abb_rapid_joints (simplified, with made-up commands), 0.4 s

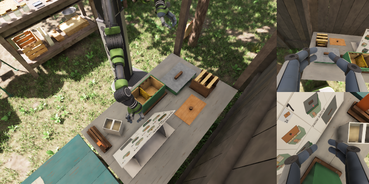R joints 51 26 56 35 -63 88, 488 -667 146, 4 -27 -96, -92 -39 7, 27, tips 0 -23 145, 12 22 147, -12 22 147. L joints -30 -20 138 32 -61 83, 434 -10 407, 79 -22 -57, -26 -96 0, 29, tips 0 23 146, 12 -22 147, -12 -22 147. Torso joints 831. Base. Camera 751 -960 1090, -31 44 -84, 87 49 -6
T_ROB_R: MoveAbsJ [51.2,25.8,56.1,35.3,-62.7,88.4], v10, fine, tool0;
T_ROB_R: g_MoveTo 27.3;
T_ROB_R: Set_thumb [0.0,-22.7,145.2];
T_ROB_R: Set_index [11.5,21.7,146.6];
T_ROB_R: Set_middle [-11.5,21.8,146.6];
T_ROB_L: MoveAbsJ [-30.1,-20.3,138.2,31.8,-61.5,83.2], v10, fine, tool0;
T_ROB_L: g_MoveTo 28.6;
T_ROB_L: Set_thumb [0.0,23.3,145.5];
T_ROB_L: Set_index [11.5,-22.5,146.5];
T_ROB_L: Set_middle [-11.5,-22.5,146.5];
Set_torso [831.4];
Set_base [0.0,0.0,0.0];

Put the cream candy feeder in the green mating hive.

T_ROB_R: MoveAbsJ [58.9,24.1,58.8,35.9,-65.7,85.8], v200, fine, tool0;
T_ROB_R: Set_thumb [0.0,-22.7,145.1];
T_ROB_R: Set_index [11.5,21.8,146.6];
T_ROB_R: Set_middle [-11.5,21.9,146.5];
T_ROB_L: MoveAbsJ [-30.2,-20.4,138.3,31.8,-61.4,83.2], v10, fine, tool0;
T_ROB_L: g_MoveTo 28.8;
T_ROB_L: Set_thumb [0.0,23.5,145.6];
T_ROB_L: Set_index [11.5,-22.9,146.2];
T_ROB_L: Set_middle [-11.5,-22.9,146.2];
Set_base [0.1,-0.1,0.0];
